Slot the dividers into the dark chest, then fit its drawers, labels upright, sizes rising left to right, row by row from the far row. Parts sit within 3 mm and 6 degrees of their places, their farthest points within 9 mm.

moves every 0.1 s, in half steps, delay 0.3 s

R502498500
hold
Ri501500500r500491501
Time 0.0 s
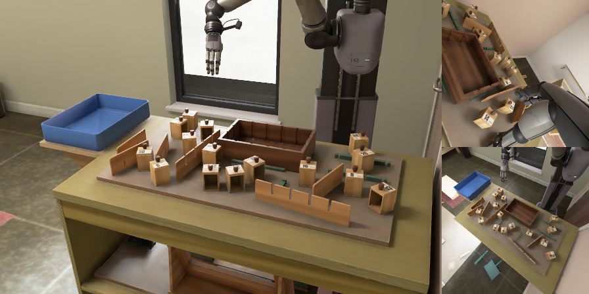C527 R492618623500600500490500401081t513490603i518589604m503590605r489590602e560547647

Rm501500500r500464495
Ri502500500m502500500r502446473
Rr502456456
Rr502479460
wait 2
Rt500501500i500499500m500499500r500500497
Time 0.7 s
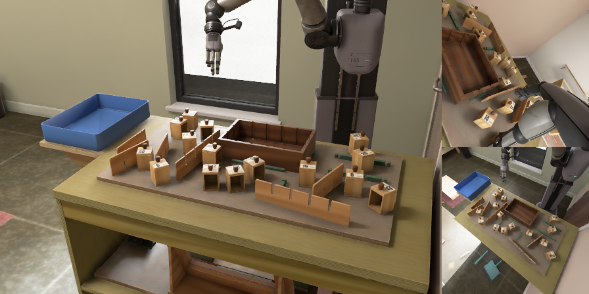C527 R492617623500600500490500401081t513490603i520589604m505590605r491534570e560547647

Rt500509501i500488501m500491500
R504500498t500511501i500485501m500488500
Rt500515501i500487500m500488500
Rt500513500i500489500m500488500
Rt500512500i500488500m500488500
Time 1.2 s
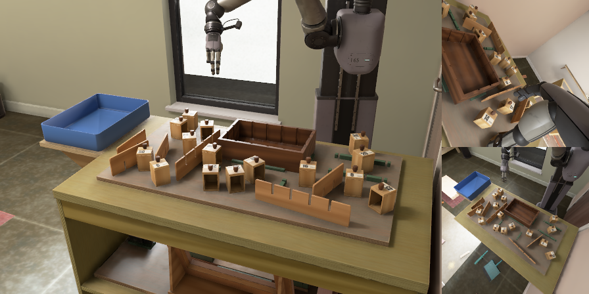C527 R492618623500600500490500401071t513497604i520579605m505582605r491534556e560547647

Rt500513500i500488500m500488500
Rt500512500i500488500m500488500
Rt500511500i500490500m500488500
Rt500509500i500495500m500492500
Rt500503500i500496500m500495500
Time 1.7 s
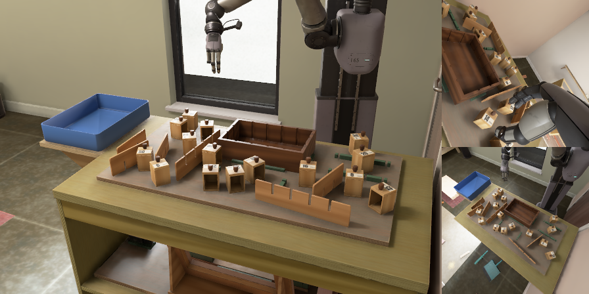C527 R492618622500600500490500401035t513515605i520561605m505564605r491534556e560547646

R504496500t500503500m500497500
Rt500503499i500497499m500497499r500500499
Rt500502500i500499500m500498500r501500500
Rt500503499i500498499m500498499
Rt500499500i500501500m500501500
Rt500499500i500501500m500501500
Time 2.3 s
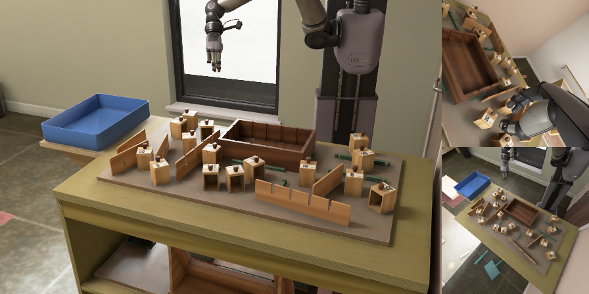C527 R492617622500600500490500401017t513524604i520553605m505554605r492534555e561546646

Rt500499501m500501501r499500500
B504500496
B515500485
B530499469
B545497453
B555496443
R500502494 B560495438
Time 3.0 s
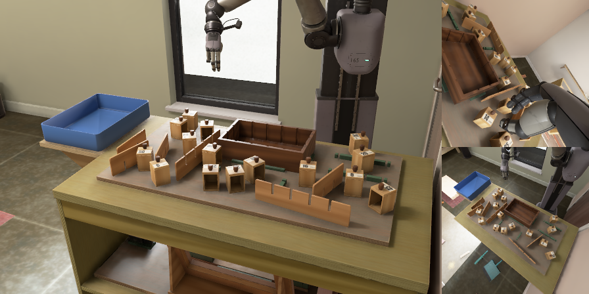C527 R490617624500600499487499401018t513524605i520554605m505555606r491534556e558546644

B558496439
B552496445
B541497457
B526498472
B511500488
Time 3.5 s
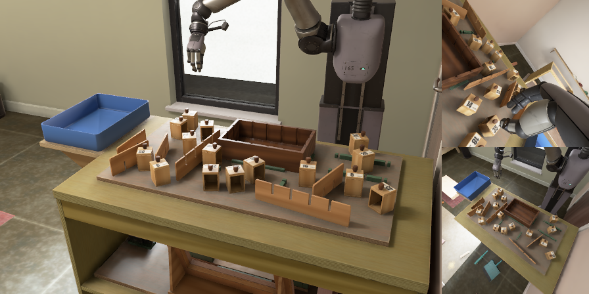C527 R473618624501600500467500406017t513524605i520554605m505555606r491534556e543546632

hold
hold
hold
hold
hold
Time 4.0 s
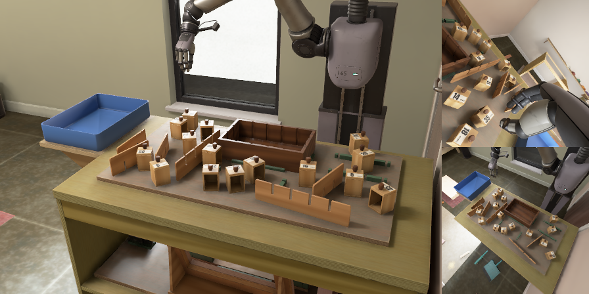C527 R467617627500600499461500408017t513524605i520554605m505555606r491534556e540546629

hold
hold
hold
R500502494
R495508484498502502500
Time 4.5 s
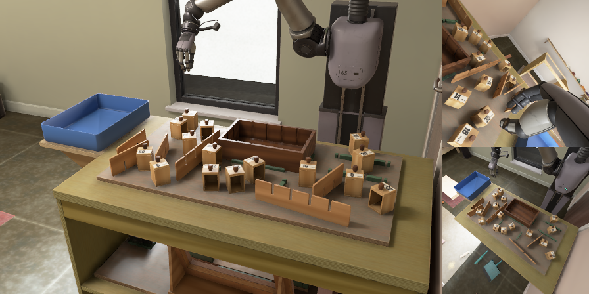C527 R467617626500600500461500408017t513524605i520554605m505555606r491534556e540546629

R488518469498506502500e494504498
R481528449496510504500e490506501
R476540429494516504500e488508501
R473548409490520505500e486512497
R476554389488526505500e484514495
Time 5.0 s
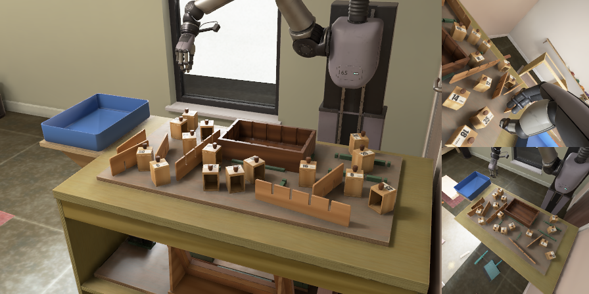C527 R466619624500600499459499409017t513524605i520554605m505555606r491534556e539547629

R481558373486530503500e482514495
R490560358484536501500e480516495
R503558350482542499500e480518495
R515552345480548495500e480518495
R525542348481554491500e480520495
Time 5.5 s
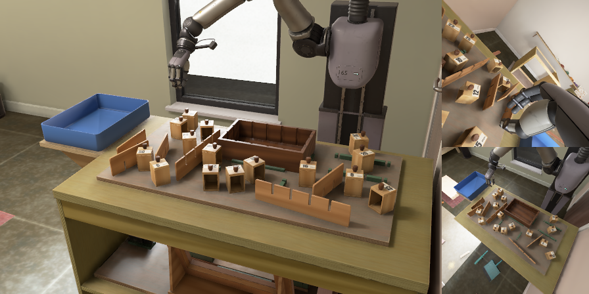C527 R460630603497600492445492417017t513524605i520554605m505555606r491534556e536550628

R530530360483558491500e478520495
R525518380485564491500e478522493
R519508407489570491500e478524493
R510498433493574488500e477526491
R506494458499576488500e477528489
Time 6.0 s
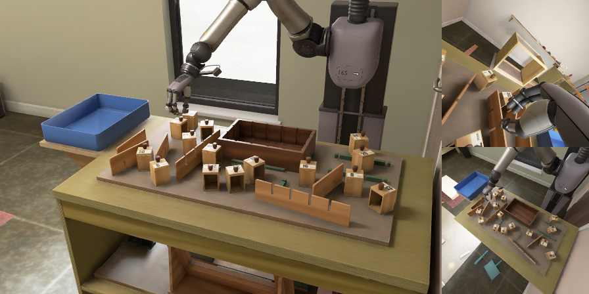C527 R463639573496598482420486442017t513524605i520554605m505555606r491534556e532554626

R507494480503576486500e479528487
R512494495507576482500e479528489
R518494507509572479500e481526489
R527494516511566477500e483524491
R533492520513560475500e486522493
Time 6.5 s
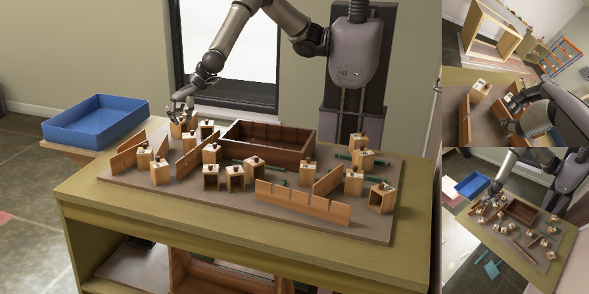C527 R465640561495598481401493490017t513524605i520554605m505555606r491534556e527559624

R537492520513552475500e486522495
R537492518513544477500e488520495
R535494516511534479500e490516497
R529494514509526483500e492512498
R523494511505518488500
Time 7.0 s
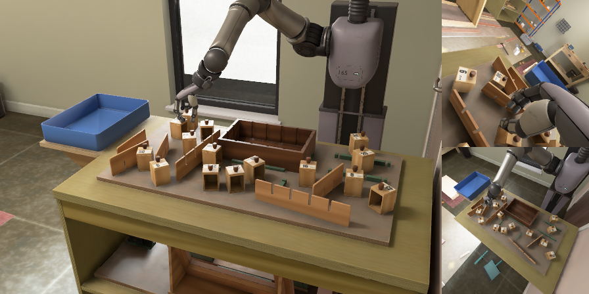C527 R470639564505599489406508533017t513524605i520554605m505555606r491534556e524563623

hold
hold
hold
hold
hold
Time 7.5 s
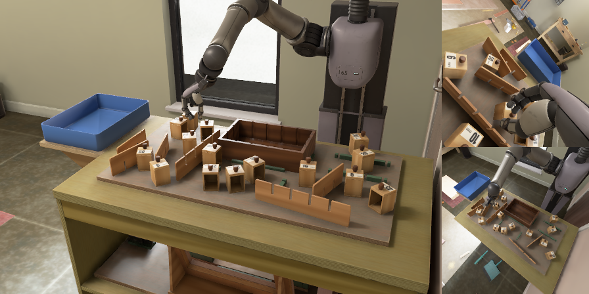C527 R475638566513599492414515548017t513524605i520554605m505555606r491534556e523565622

hold
hold
R504498502
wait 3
R502510502
R502526504
R500550504
R500566504502502498500
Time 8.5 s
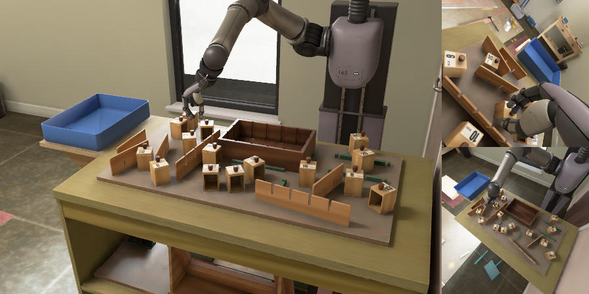C527 R475638567513599492414516548017t513524605i520554605m505555606r491534556e523565622

R502566504
R502554504
R502532502
hold
hold
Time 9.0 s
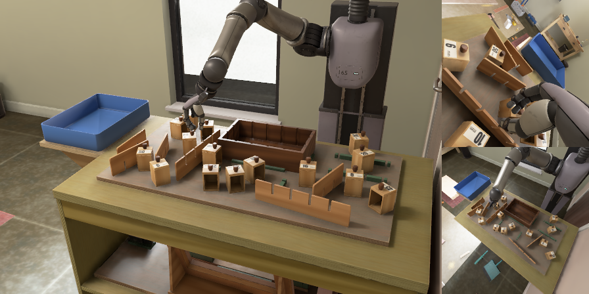C527 R475649567514599493414516549017t513524605i520554605m505555606r491534556e522569619

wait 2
R502506502
R504514502
R504530502e492516498
R504540500498498502500
R502548500
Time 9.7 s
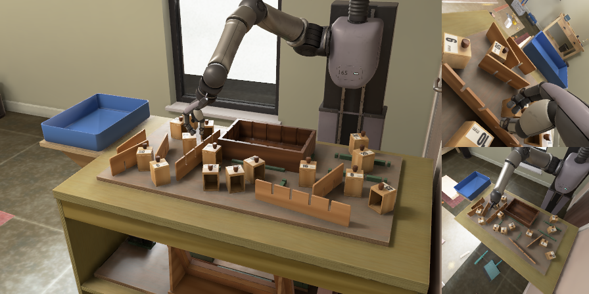C527 R475652567514599493414516549017t513524605i520554605m505555606r491534556e522570619

R502548500
R502542500
R502532500t500506499i500497500m500495499
R502518500t500507499i500496500m500494499
R502510500t500506500
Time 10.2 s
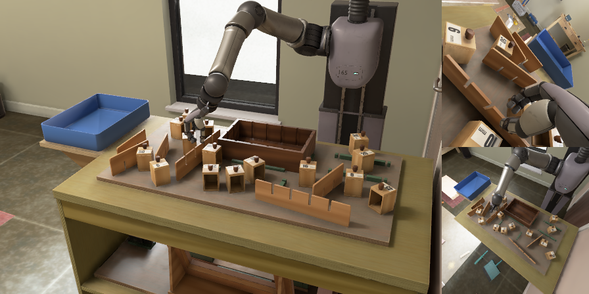C527 R475661567514599492414516548017t513524605i520554605m505555606r491534556e521574617

Rt500504500i500496500m500495500
Rt500504500i500496500m500496500
Rt500505500i500496500m500496500
Rt499500500i500495500m500501500
Rt500499500i500495500m500501500
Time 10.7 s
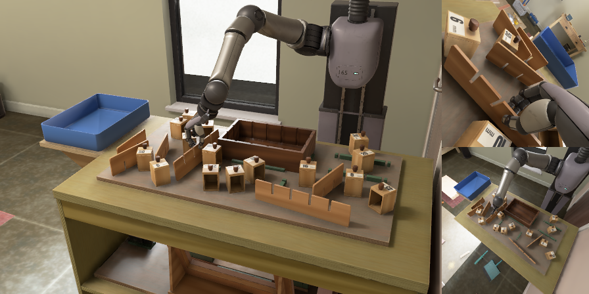C527 R475664567513599492414516548005t513531605i520549605m505548605r491534556e520576616

Rt500506498i500499499m500498499
Rt501512496i499498498m500495498r500500498
Rt501513496
Rt501510497i499496499r500500497
hold
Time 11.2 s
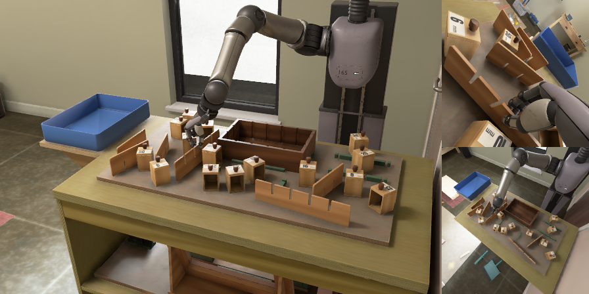C527 R475664567513599492414516548003t513531605i520546606m505547605r491534556e520576616

Rt501508497i499495498r500500498
Rr500500498
R502490502
R502478502r500500498
R504454502
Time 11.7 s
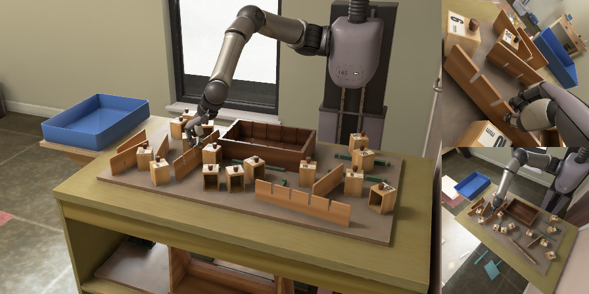C527 R475665567513599492414516548001t513533605i520547605m506547605r491534552e520576616

R504428502i499496499m499495498r500501498
R506402502500498500500e508456532
R512384501502492502500e512446541
R526388503502478502500r500501498
R544412505502462504500
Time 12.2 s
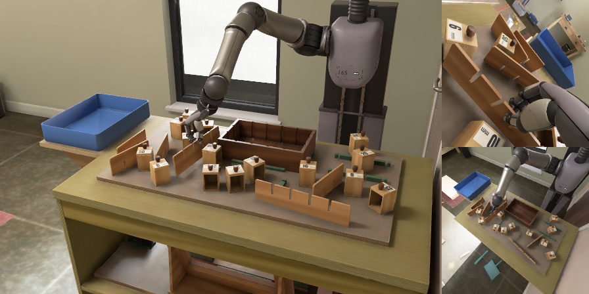C527 R475657567513599492414516548001t513533604i520547605m505547605r491534549e522571618

R560444507502448504500
R571468508502440506500
R573484508502438506500e511462555
R575492508500436506500
R575496508500436504500
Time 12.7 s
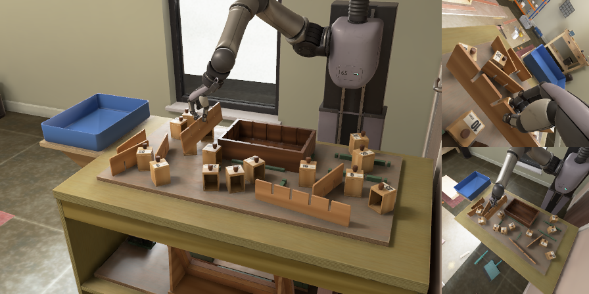C527 R482639568513599496405513529001t513533604i520547605m505546605r491536547e525559628

R574498506500436504500
R574498506500436506500
R575500508498436506500e503486548
R573498508498436506500e499492550
R573500508498438504500e495496550
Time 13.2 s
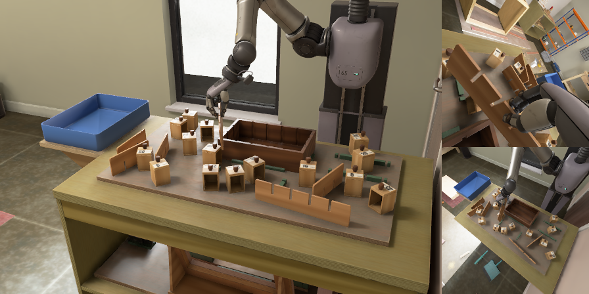C527 R496638569509600501402509485001t513533604i520547605m505546605r491536547e527553638

R573498508498436504500
R575500508498436504500
R575500508496436504500
R575502508496436502500
R571506508496438502500
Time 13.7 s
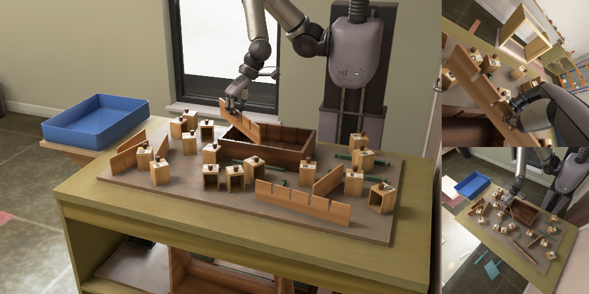C527 R511638571504600503418505443001t513533604i520547605m505546605r491536547e527552648

R566514506496442502500e482520529
R556520505496452502500e475526521
R542526504498466500500
R526524503498480500500
hold
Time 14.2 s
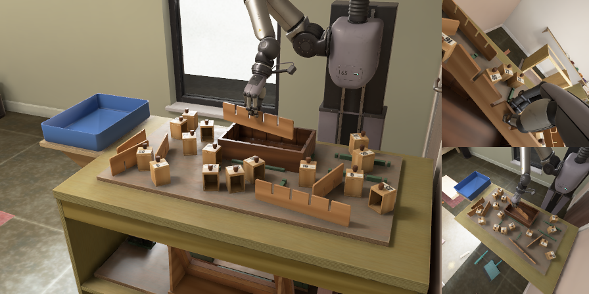C527 R525640572500600501449501414001t513533604i520547605m505546605r491536547e525554654

hold
hold
hold
Rt500508498i499495498r500501500
hold
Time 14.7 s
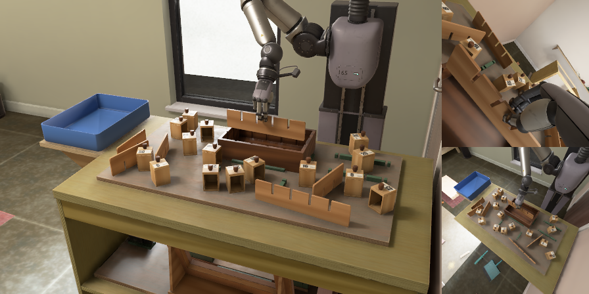C527 R529643573500600500460500408001t513533604i520547605m505546605r491536547e522557654

R500500498
hold
hold
R502500498
hold
hold
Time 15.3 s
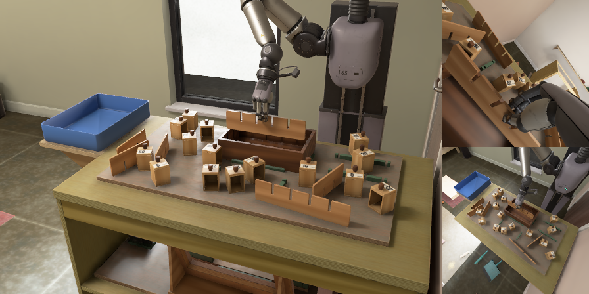C527 R528643572500600500460500408001t512532605i520547605m505546605r491537547e522557654

hold
R504506496502496500500
R506512494504494498500
R508512494504494498500
hold
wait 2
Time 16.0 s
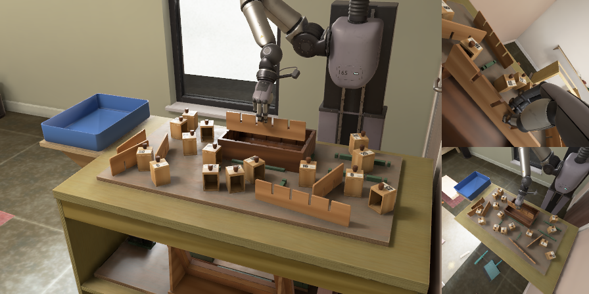C527 R529645572501600501461501408001t512532605i520547605m505546605r491537547e522557652

R500498500502500502500
hold
R500502498502500500500
R500506500
R500510500500500498500
R500512502498500496500
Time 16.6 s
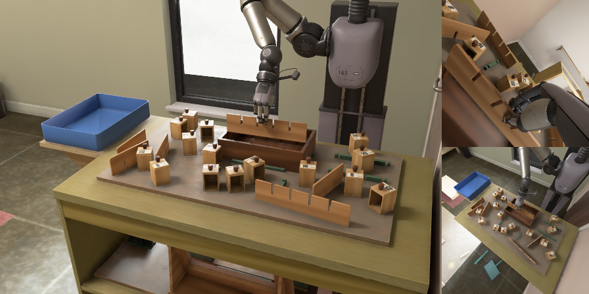C527 R529645572500600502462502407001t512532605i520547605m505546605r491537547e522557651

R500510500498500498500
R500506500500500500500
R502506500502500504500
R502508500502500506500
R504510500502500506500
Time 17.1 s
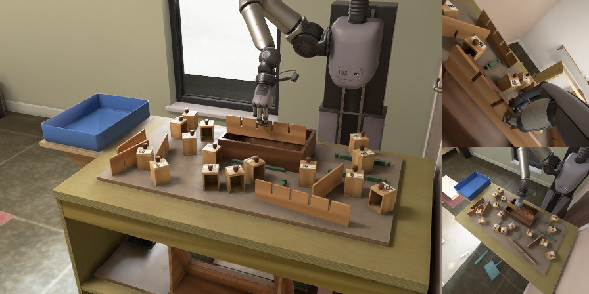C527 R529647572502600502462502407001t513533605i520547605m505546605r491537547e521559651

hold
hold
hold
R500500500
hold
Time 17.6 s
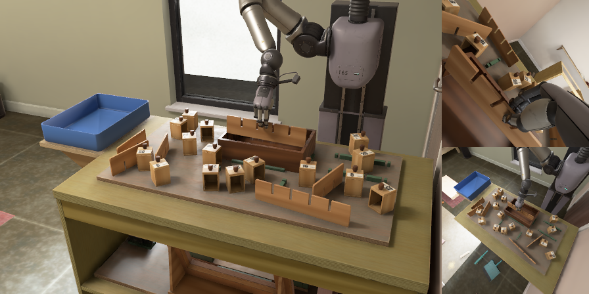C527 R529649572499600503462502407001t513533605i520547605m505546605r491537547e521559650

R502498498500500502500
R506496496502500504500
R508494496504500504500
hold
hold
hold
